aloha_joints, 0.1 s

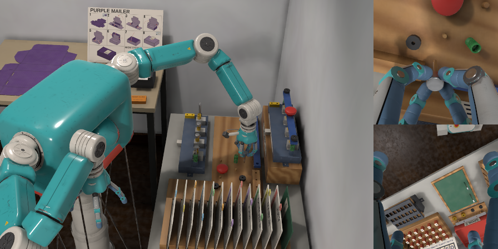R joints 68 64 -27 136 -64 115 -128, 282 -248 401, 0 0 -100, 79 62 0, 126, tips 0 -73 123, 72 0 123, 0 72 123, -72 0 123. L joints 78 71 -110 84 103 -51 15, 469 456 109, 1 0 -100, -99 13 -1, 14, tips 0 13 122, 14 0 122, 0 -14 123, -13 0 123. Torso joints 553. Base. Camera 896 -935 1388, -35 70 -62, 89 45 1
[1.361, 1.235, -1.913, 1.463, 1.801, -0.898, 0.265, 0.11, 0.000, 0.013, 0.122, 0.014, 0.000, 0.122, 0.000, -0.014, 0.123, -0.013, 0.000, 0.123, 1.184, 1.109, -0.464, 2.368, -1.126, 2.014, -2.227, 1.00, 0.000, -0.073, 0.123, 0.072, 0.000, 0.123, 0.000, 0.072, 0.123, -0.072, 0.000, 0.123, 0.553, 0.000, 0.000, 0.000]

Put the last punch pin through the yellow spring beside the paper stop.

[1.356, 1.378, -1.935, 1.604, 1.752, -0.869, 0.264, 0.00, 0.000, 0.002, 0.116, -0.004, 0.000, 0.112, 0.000, 0.004, 0.112, 0.005, 0.000, 0.112, 1.183, 1.109, -0.464, 2.370, -1.128, 2.013, -2.227, 1.00, 0.000, -0.073, 0.123, 0.072, 0.000, 0.123, 0.000, 0.072, 0.123, -0.072, 0.000, 0.123, 0.555, 0.000, 0.000, 0.000]
